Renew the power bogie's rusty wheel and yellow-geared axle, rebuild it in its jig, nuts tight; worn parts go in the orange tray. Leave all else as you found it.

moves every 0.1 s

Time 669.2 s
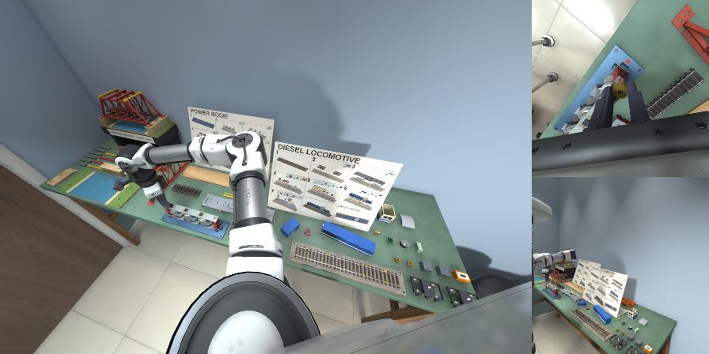C547 R399647348500600500451500587020e488572335

R499501500500563500500
R499501500500563500500
R499501500500562500500
R499501500500562500500
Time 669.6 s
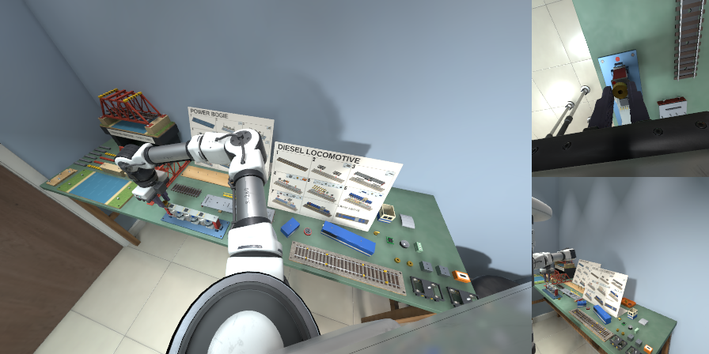C547 R399647348500600500527500596020e488571335

R499501500500562500500
R499501500500562500500e498500500
R499501500500562500500
R499501500500562500500
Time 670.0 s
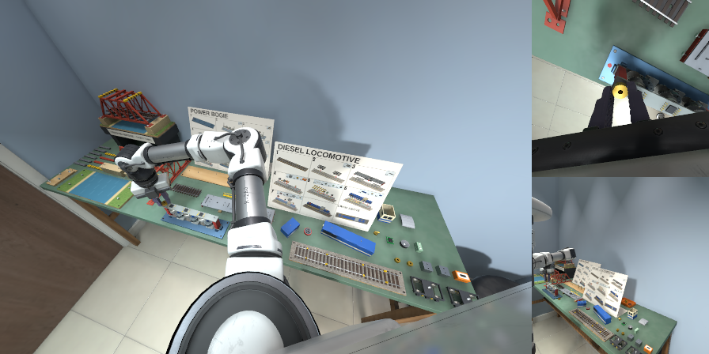C547 R399647348500600500596500529020e487570335

R499501500500562500500
R499501500500562500500
R499501500500562500500
R499501500500562500500
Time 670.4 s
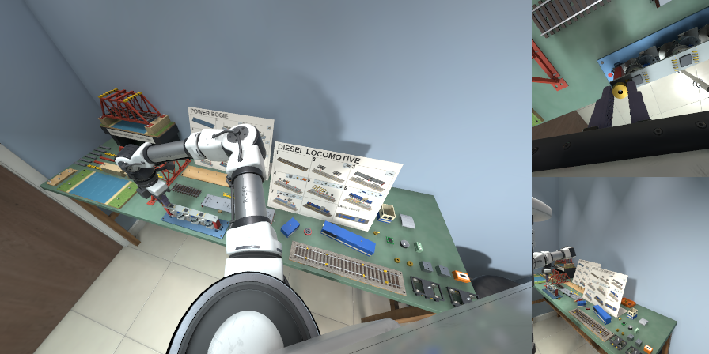C547 R399647348500600500582500443020e487567334

R499501500500558500510
R499501500500538500508
hold
hold
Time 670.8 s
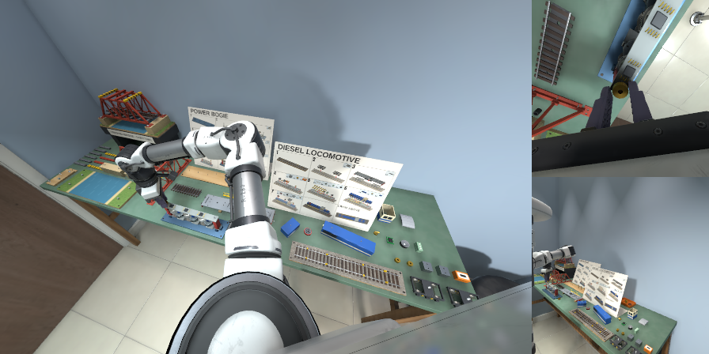C547 R399647348500600500541500409024e486565334

R500500500500496500500
R500500500500475500500
R500500500500453500500
R500500500500441500500
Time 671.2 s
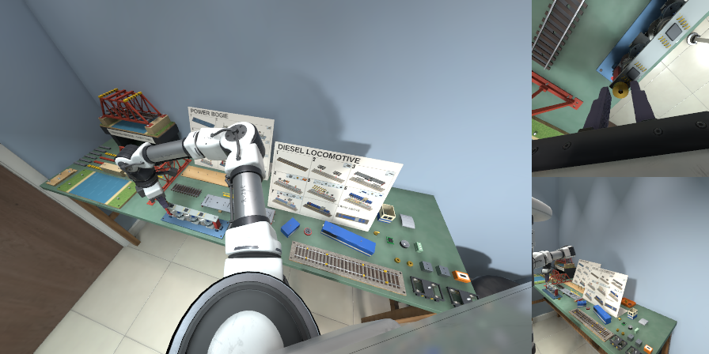C547 R399647348500600500561500421028e486566334

R500500500500439500500
R500500500500439500500
R500500500500439500500
R500500500500438500500
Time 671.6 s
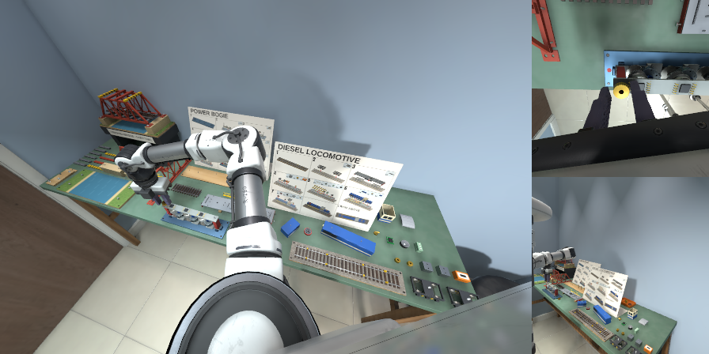C547 R399647348500600500600500508028e487569335

R500500500500438500500
R501500500500439500500
R501500500500439500500
R500500500500438501500
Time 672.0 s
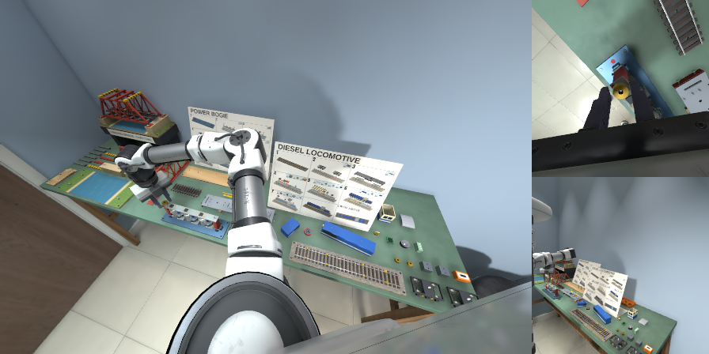C547 R399647348500600500556500583028e488571335

R499500501500438501500
R500500501500439500500
R500500500500439499500
R500500499500438500500
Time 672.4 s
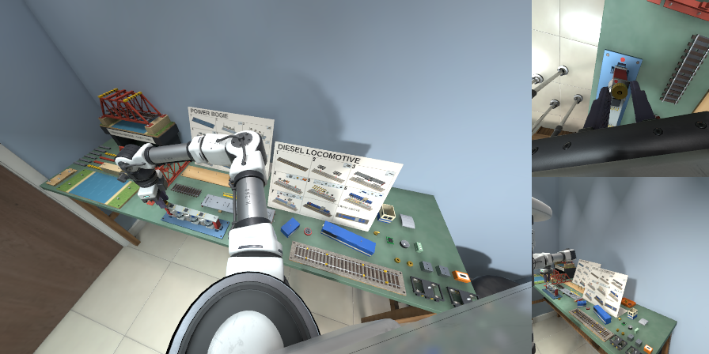C547 R399647348500600500470500595028e488572335

R500500500500438500500
R500500500500439500500
R500500500500439500500
R500500500500439500500
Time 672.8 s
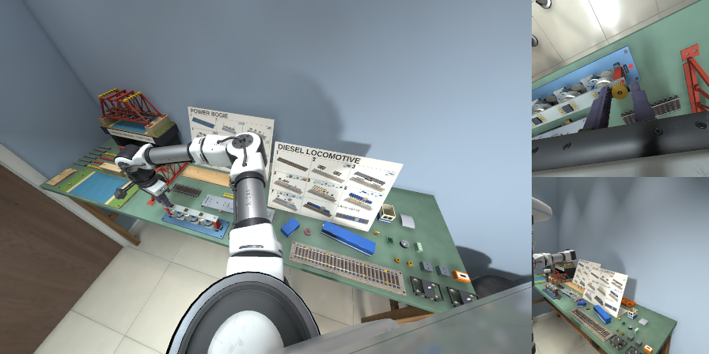C547 R399647348500600500407500536028e488574335

R500500500500438500500
R500500500500438500500
R500501500500439500500
R500501500500439500500
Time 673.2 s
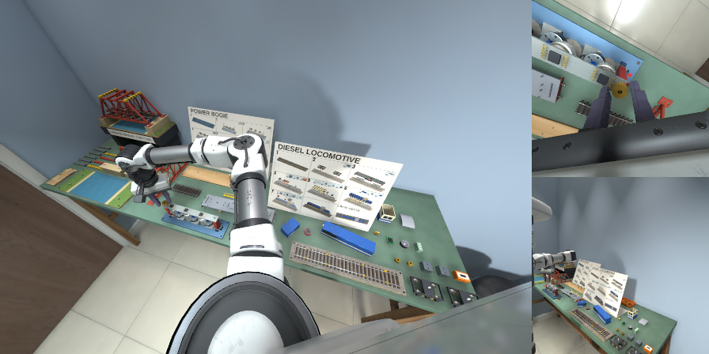C547 R399647348499600500409499460028e489575335

R500500500500443499487
R500500500500463499500
R500500500500486500500
R500500500
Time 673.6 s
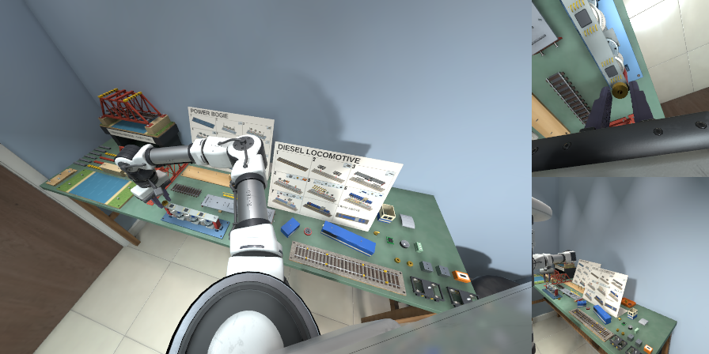C547 R399648348500600500453500412022e488575335

R500499500500500500500
hold
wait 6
R500498500500525500500
R500499500500550500500
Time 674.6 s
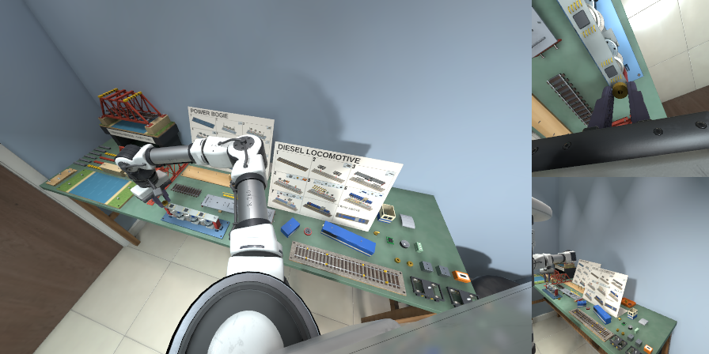C547 R399647348500600500442500419021e488575335

R500499500500560500500
R500499499500561500500
R500499499500562500500
R500499500500562500500e500500500
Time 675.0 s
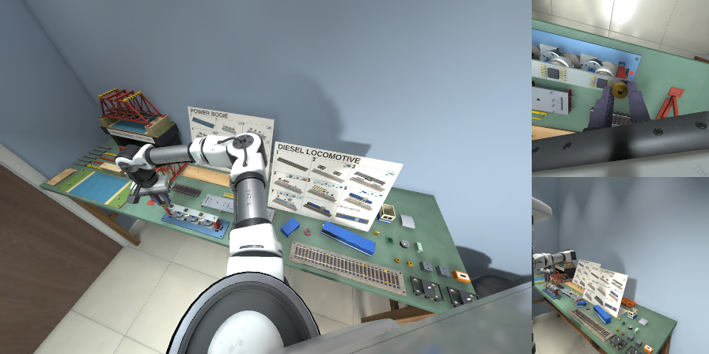C547 R399648348500600500400500494021e488574335

R500499500500561500500
R499499500500561500500
R499499500500561500500
R499499500500562500500
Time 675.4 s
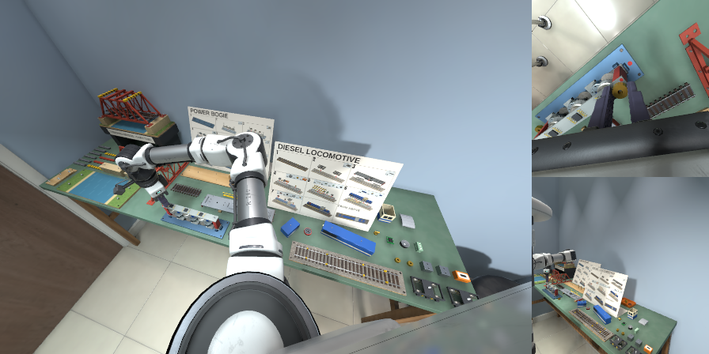C547 R399647348500600500433500574021e488573335

R499499500500562500500
R499499500501562500500
R499499500501561500500
R499499500500561500500
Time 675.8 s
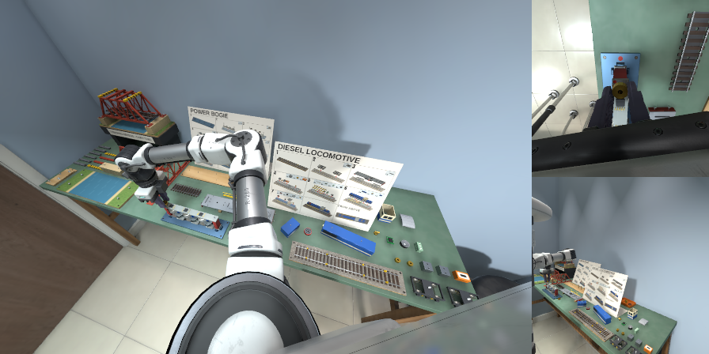C547 R400647348500600500516500599021e488571335

R499499501500562500500
R499499501501562500500
R499499501501561500500e499499500
R499499501501561500500
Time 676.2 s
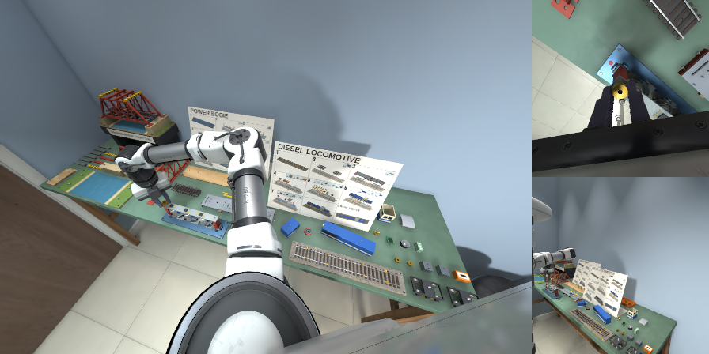C547 R399647347500600500581500558021e487570335

R499499501501562500500
R499499501501562500500
R499499501500562500500
R500499501500562500500
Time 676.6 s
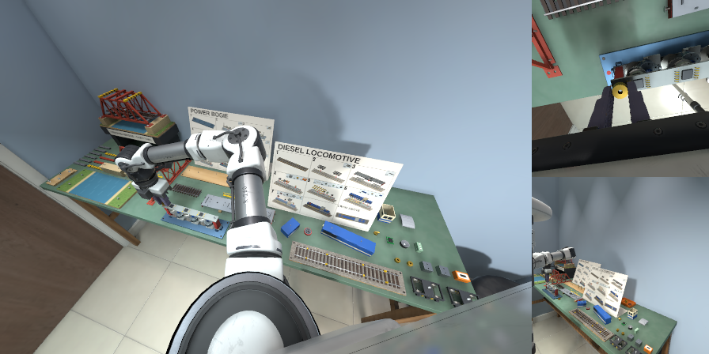C547 R399648347500600500596500473021e487568335

R500499501501561500500
R500499501501557500510
R500499500500537500508
hold
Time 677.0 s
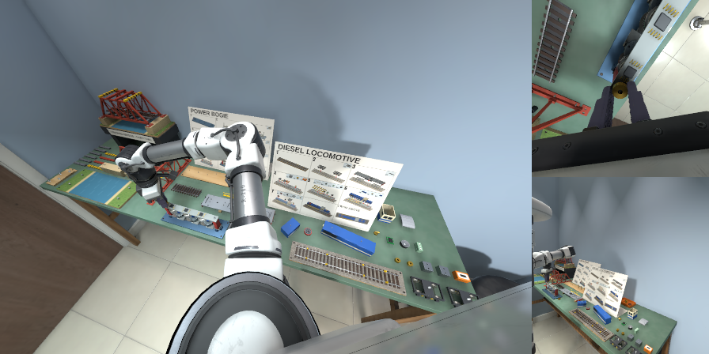C547 R399648348500600500542500409021e487566334

R500499500500502500500
hold
hold
R500500500500496500500
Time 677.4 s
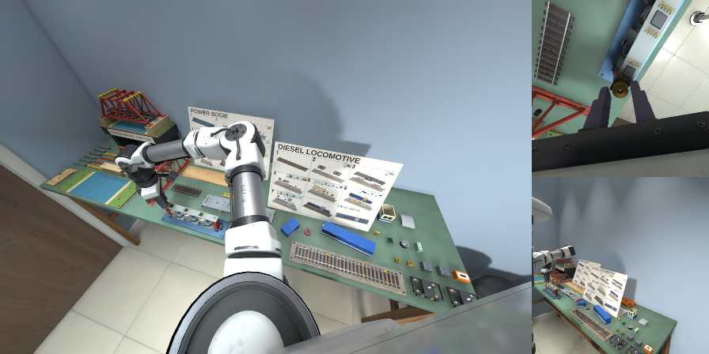C547 R399647348500600500540500408029e486566334

R500500500500475500500
R500500500500453500500
R500501500500441500500
R500501500500439500500
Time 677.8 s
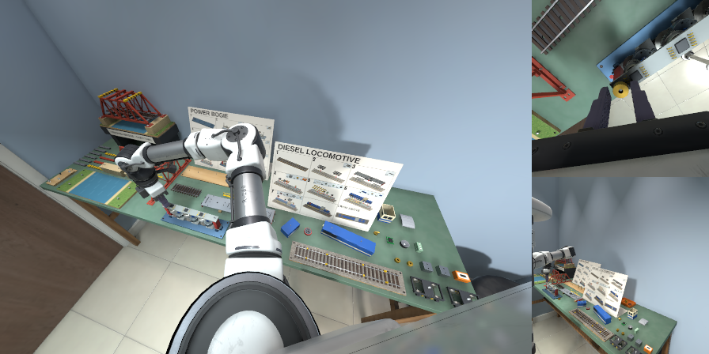C547 R399647348500600500583500444029e487567334

R500500500500438500500
R500499500500438500500
R500500500500439500500
R500500500500439500500
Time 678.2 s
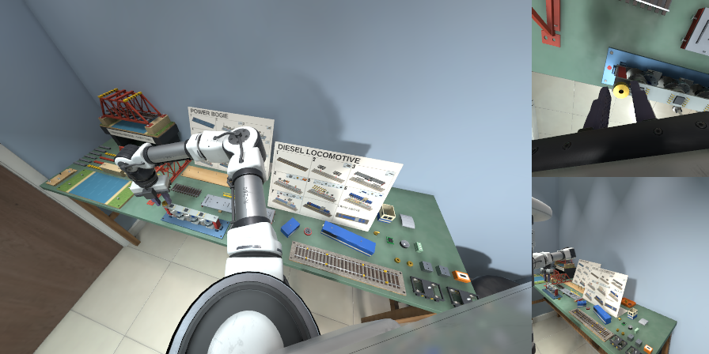C547 R399647348500600500595500530029e487569335

R500500500500438500500
R500500500500438500500
R500500500500439500500
R500500500500439500500
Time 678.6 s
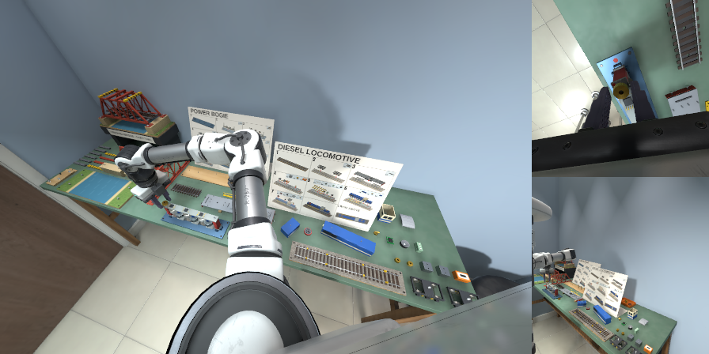C547 R399647348500600500536500593029e488571335

R500500500500439500500
R500500500500438500500
R500500500499438500500
R500500500499439500500
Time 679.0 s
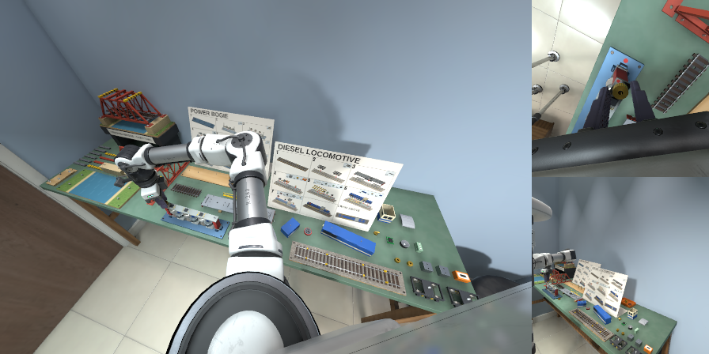C547 R399647348500600500449500586029e488573335

R500500500500439500500
R500500500500438500500
R500500500500438500500
R500500500500439500500
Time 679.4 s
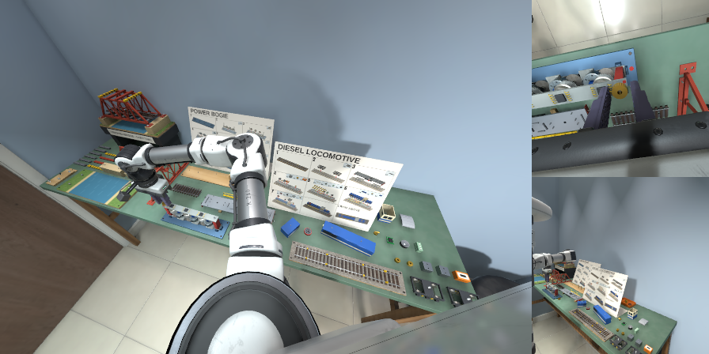C547 R399647348500600500401500514029e488574335

R500500500500439500500
R500500500500438500500
R500500500500438500500
R500500500500443500487
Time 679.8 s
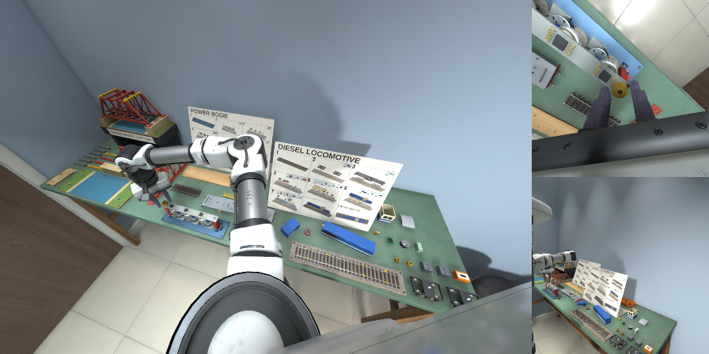C547 R399647348500600500427500431029e489575335

R500500500500464500500
R500500500500486500500
hold
hold
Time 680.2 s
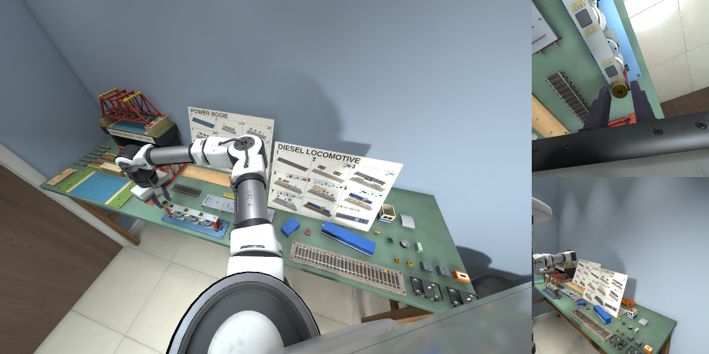C547 R399647348500600500453500412029e489575335

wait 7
R500501500
hold
hold
R500501500500525500500
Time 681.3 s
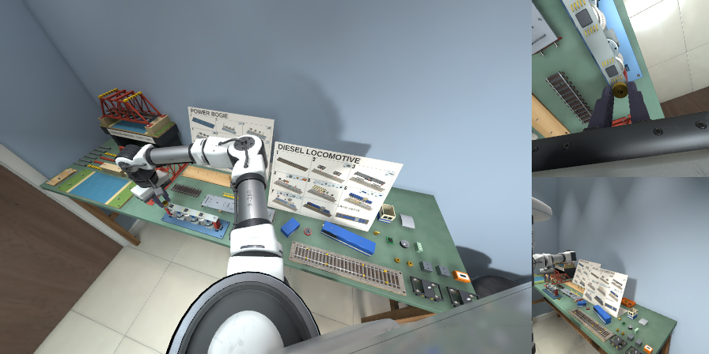C547 R399647348499600500450500413021e489575335

R500501500500550500500
R499501500500561500500
R499501500500561500500
R499501500500561500500
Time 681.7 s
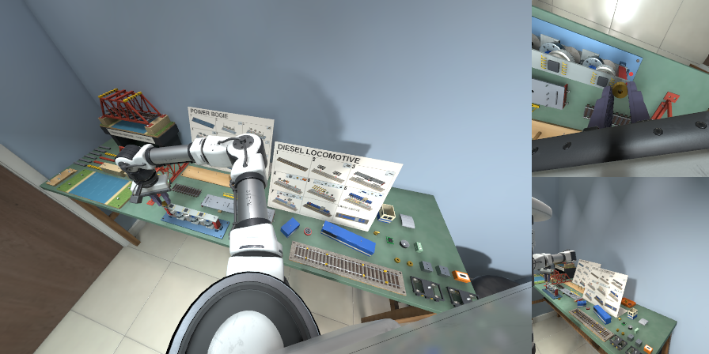C547 R399647348500600500401500483021e488574335

R499501500500561500500
R499501500500561500500
R499501500500562500500e500502500
R499501500500562500500
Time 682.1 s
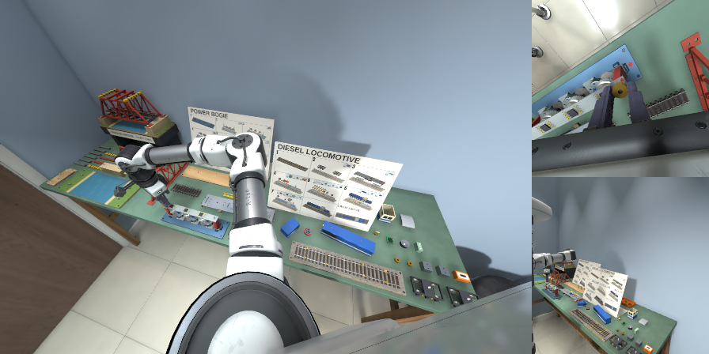C547 R399647348500600500425500566021e488573335

R499501500500562501500
R499501500500561501500
R498501500500561500500
R498501500500562500500
